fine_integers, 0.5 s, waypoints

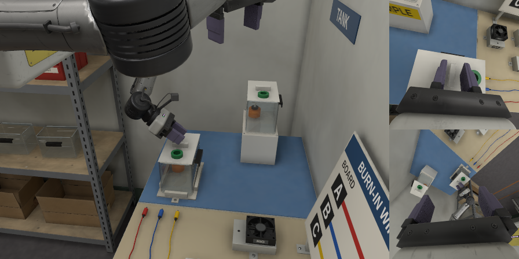R 502 6 594, -1 15 -99, -68 -72 -11, 94. L 331 222 188, 80 -2 -60, -2 -100 1, 30. Camera 515 -682 750, -13 85 -51, 99 14 -2
50182,555,59420,-27898,11015,951,9400,33133,22160,18781,27990,-254,13916,3047

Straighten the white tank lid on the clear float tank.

50175,573,59414,-27901,11015,957,9400,27339,22273,25083,27997,-253,13915,3047
